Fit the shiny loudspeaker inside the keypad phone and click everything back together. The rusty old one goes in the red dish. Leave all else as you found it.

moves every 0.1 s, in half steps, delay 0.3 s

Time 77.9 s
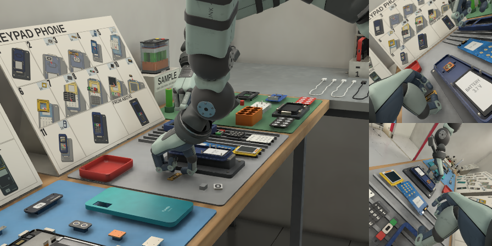C516 R502575523509599495455500411035t513507593i513572594m505536562r492533555e571499555 L491588472511597524590501457009t514477590i515447592m505464561r492466553e509481415

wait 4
L502498501
hold
hold
hold
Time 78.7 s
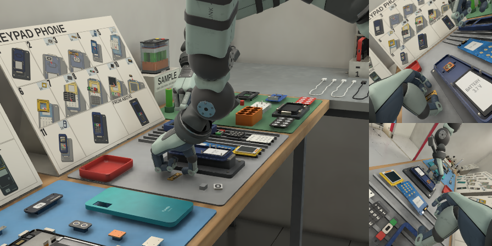C516 R502575523509599495455500411035t513507593i513572594m505536562r492533555e571499555 L491588472511597524590501457011t514477590i515444592m505464562r492466555e509481415

L502482501
L504464502t500501500i500499500e513478493
L509452509496500503500e521466503
L511452517493500505500
L513466530484500512500
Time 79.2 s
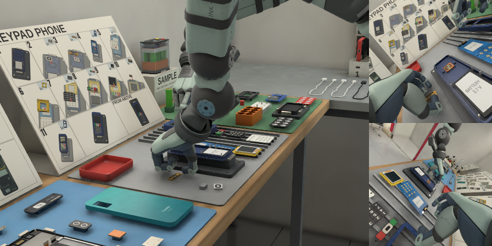C516 R502575523509599495455500411035t513507593i513572594m505536562r492533555e571499555 L491585473510597524590501457011t514477590i515444592m505464562r492466555e510478414

L516484538477500517500
L517494541474500518500
L517500541477500517500
L514504533484500512500
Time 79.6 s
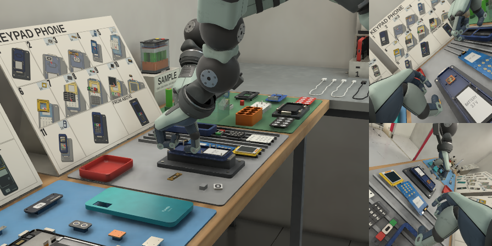C516 R502574523509599495455500411035t513507593i513572594m505536562r492533555e571499555 L493577477505599516590503457012t514478590i515443592m505464562r492466555e518470426

L513506523493500505500
L508504511
hold
L501498498500500500500
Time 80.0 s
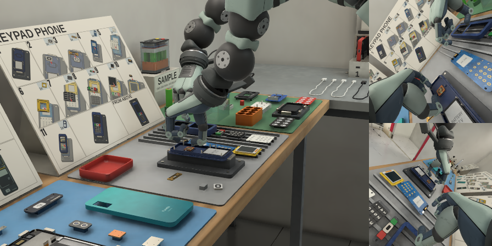C516 R502575524509599495455500411035t513507593i513572594m505536562r492533555e571499555 L496577485495600502590506456012t514478590i515443592m505464562r492466555e526470441

hold
hold
hold
L501500498
hold
